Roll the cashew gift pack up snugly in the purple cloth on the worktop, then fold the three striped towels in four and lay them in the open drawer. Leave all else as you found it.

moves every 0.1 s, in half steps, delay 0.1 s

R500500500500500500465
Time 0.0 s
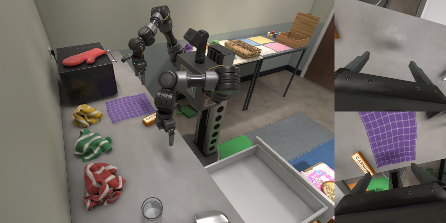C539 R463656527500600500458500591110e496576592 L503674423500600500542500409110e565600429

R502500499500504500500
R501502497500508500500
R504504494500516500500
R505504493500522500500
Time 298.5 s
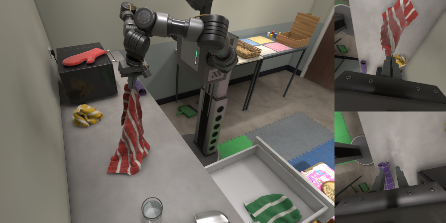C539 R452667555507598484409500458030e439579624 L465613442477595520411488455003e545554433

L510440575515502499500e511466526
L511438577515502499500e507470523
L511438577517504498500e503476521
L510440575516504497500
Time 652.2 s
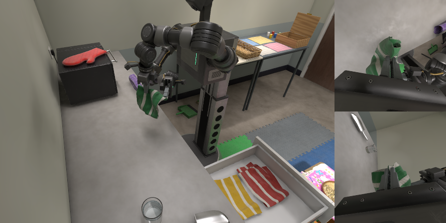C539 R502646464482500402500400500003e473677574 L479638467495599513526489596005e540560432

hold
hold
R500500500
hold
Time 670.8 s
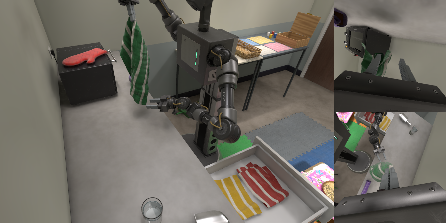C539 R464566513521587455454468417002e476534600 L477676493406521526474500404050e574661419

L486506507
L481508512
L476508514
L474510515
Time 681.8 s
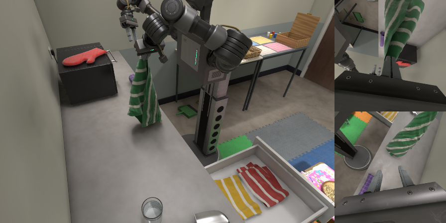C539 R458600541523584450458463417045e450561638 L480591465472575560410502456002e561562421

R495524531493518481500 L489464519496486487500e488446544
R495526531492518479500 L487464520496486487500e488446548
R495526531492518479500 L489464519496486487500e485448550
R496528529492518479500 L488464517496486487500e483452551
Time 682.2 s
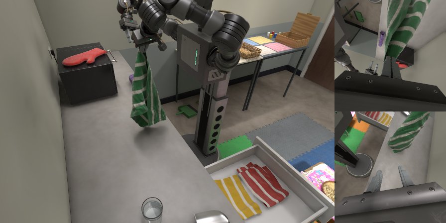C539 R456605548527578443443466426045e448570649 L477584468474579555415509448002e558552430

R496530524492518479500 L490470516497484486500e486456549
R497530517493518481500 L489476514497482486500e487464546
R497532508493520481500 L489484514499478485500e485472538
R500534500492520484500 L489490514499476485500e485480532
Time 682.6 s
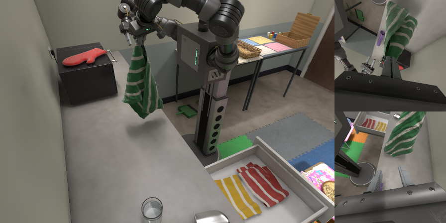C539 R456610552530571436431470434045e448580658 L476578471476582551421514440002e555543439

R501538497492520484500 L488494512499476485500e486482529
R500538496494520483500 L488494512499476485500e487482529
R498538496493522481500 L487492513500476487500e485484528
R498538496494520483500 L488494512500476487500e483486529
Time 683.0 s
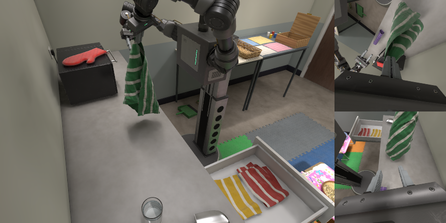C539 R455618552528564428418477448045e448589664 L473576474477586546436522427002e553539446

R498538496492520484500 L489496514501476484500e485486532
R498536496492520484500 L489494514501476484500e486484536
R498536496492520484500 L488494512499476485500
R498538496494522483500 L488494512499474485500
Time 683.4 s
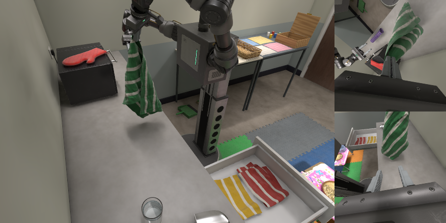C539 R455625551524557421409485461045e449596668 L470575477479588543451529418002e549536452

R498538496494522483500 L489494514499474485500
R500538496494520483500 L487494515500476487500
R499536494493518486500 L489494514500476487500e485488537
R500534491492516488500 L488496512502476486500e486490534
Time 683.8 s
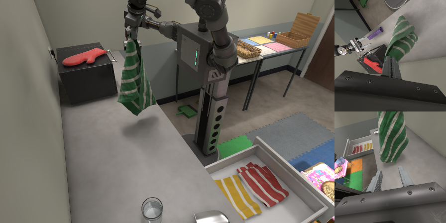C539 R455632551519551416404493474045e450603672 L468574479481590539467532411002e545534460

R501532488491514491500 L488498512503474487500
R503530487491512495500 L488500512504474489500
R504528485492510497500 L487500511504474489500e487500515
R503526483491510500500 L487500511505474488500e489500514
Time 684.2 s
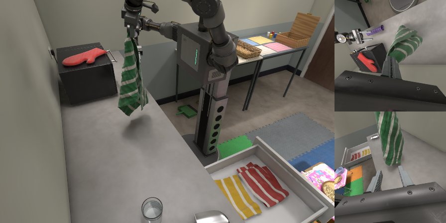C539 R455639549513545412401500485045e451609673 L466573483482591537488535407002e542533465

R505526482491510500500 L487498511505474488500e491500513
R505526484491508500500 L488498512506474490500e489502510
R504526485491508500500 L488498512505474491500e486504512
R504526485491508500500 L488500512505474491500e484504512
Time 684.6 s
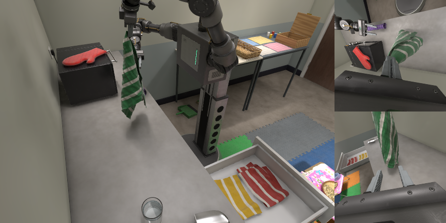C539 R455645545508539408400499491045e450614672 L463573485483591537508539408002e540533468

R505526484491508500500 L486500512504474489500e487502513
R505526484491508500500 L486500512505474488500e488502512
R505526484490510498500 L488500512505472488500
R504526485490510498500 L488500512506474490500
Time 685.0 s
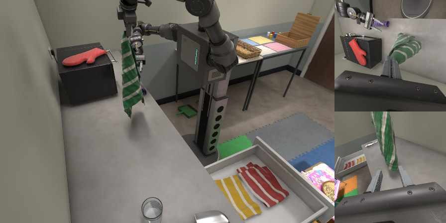C539 R456650542503534406400499497045e449620670 L460573487483591537527540413002e537533471

R505522487493508499500 L490500512505478491500
R503520487494506501500 L491500509503480492500
R502516490496506500500 L493498508504484494500
R501514493496504500500 L494498505503486496500
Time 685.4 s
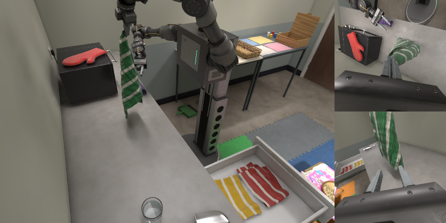C539 R457655539497529404400500503045e449627668 L458573489483591537543541419002e533534474

R504510494496504500500 L496500504503490496500
L497500504501494497500
R501502497
L500498500500498500500
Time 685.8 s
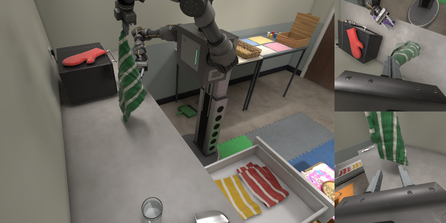C539 R457657538495526404400500506045e449631667 L457573490483591537550541424002e532535476

hold
hold
hold
hold
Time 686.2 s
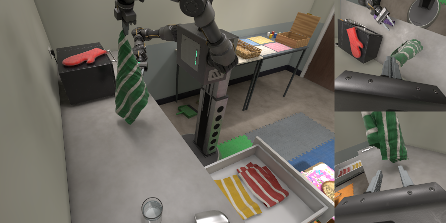C539 R457657538495526404400500506045e449631667 L457573491483591537551541424002e532535476

hold
hold
hold
hold
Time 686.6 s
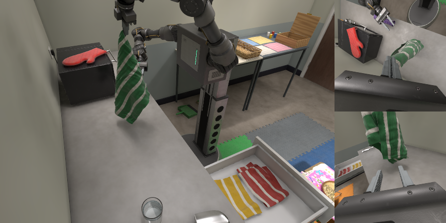C539 R457657538495526404400500506045e449631667 L457573491483591537551541424002e532535476

hold
hold
hold
hold
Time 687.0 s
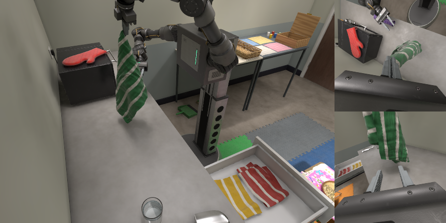C539 R457657538495526404400500506045e449631667 L457573490483591537551541424002e532535476

hold
hold
hold
hold
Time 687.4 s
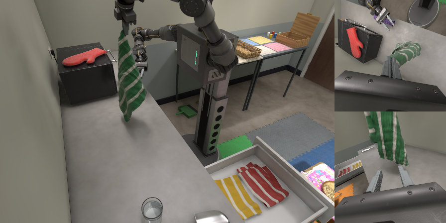C539 R457657538495526404400500506045e449631667 L457573490483591537551541424002e532535476

hold
hold
hold
hold
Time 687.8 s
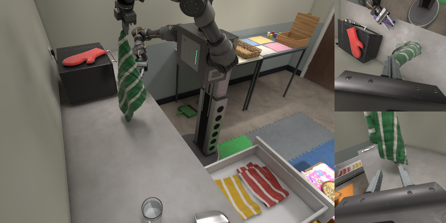C539 R457657538495526404400500506045e449631667 L457573491483591537551541424002e532535476

hold
hold
hold
hold
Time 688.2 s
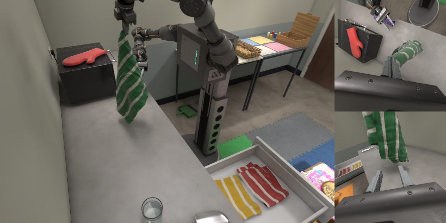C539 R457657538495526404400500506045e449631667 L457573490483591537551541424002e532535476

hold
hold
hold
hold
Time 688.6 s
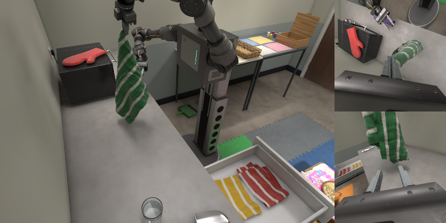C539 R457657538495526404400500506045e449631667 L457573490483591537551541424002e532535476

hold
hold
hold
hold
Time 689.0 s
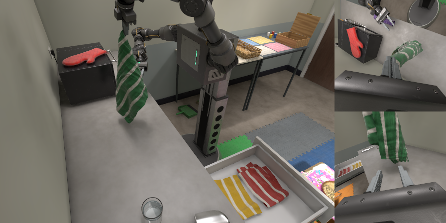C539 R457657538495526404400500506045e449631667 L457573490483591537551541424002e532535476

hold
hold
hold
hold
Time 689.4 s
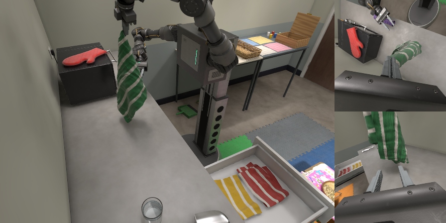C539 R457657538495526404400500506045e449631667 L457573490483591537551541424002e532535476

hold
hold
R503500496500502500505 L499500498502498499500
R504500494500504500500 L496500497503494496500
R504502489500506500500 L494500496504490496500
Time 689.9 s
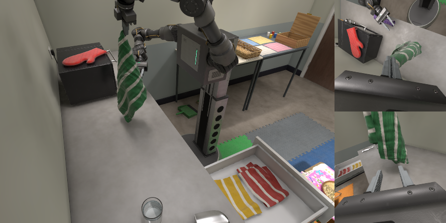C539 R457657538494526404400500506045e449631667 L457573490483591537551541424002e532535476

R503502487500510500500 L492500497504488496500
R505504482500512500500 L488500495509486496500
R507504479500514500500e487520469 L488500493511484495500
R506504477500514500500 L488500493510482493500
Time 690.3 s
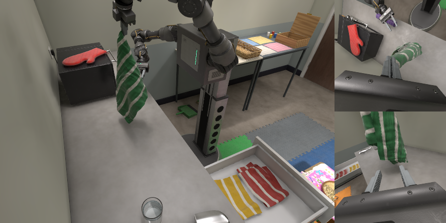C539 R458658535488526404401500512050e448634663 L455573490483590539558542430002e530536477

R506504477500516500500 L488500493510480493500
R507504479500516500500 L486500494510480493500
R508504480500516500500 L486500494510480493500
R507504479500514500500 L486498494510482493500
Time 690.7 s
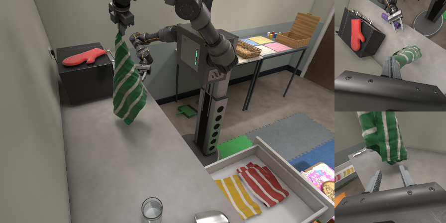C539 R459659531479526406402500522050e445640656 L452573488481588543568543441002e526539477

R505504479500514500500 L486500494511482495500
R505504479498516501500 L488500493511482495500
R507504479500516500500 L488500493510480493500
R509504478500516500500 L488498493510480493500
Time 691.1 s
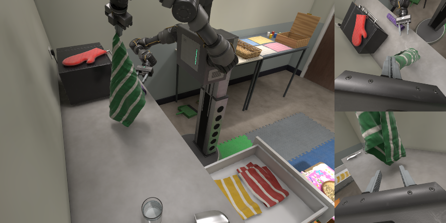C539 R460659527469526408405500532050e446650648 L450573487480586547577544453002e523541476

R508502480500514500500 L486498494508482494500
R507504483500514500500 L487500495508484494500e480516510
R504502485498512501500 L489500496506486495500e478516515
R502504490500510500500 L492500497505490497500e481514512
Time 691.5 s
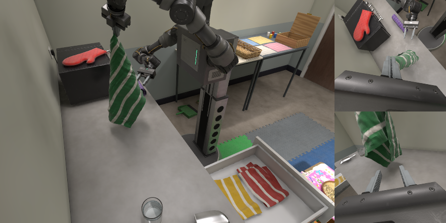C539 R462660522460526412409500541050e453667638 L447573486478584550584542466002e520543477

R499502494 L495498498504492498500
R501500497500504500500
hold
hold
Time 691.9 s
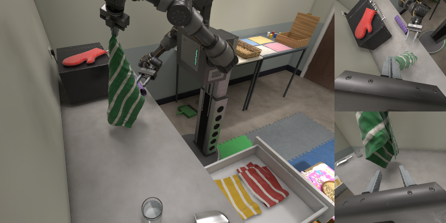C539 R462661521456526414411500545050e463679633 L446573485476583551587542472002e518545479

hold
hold
hold
hold
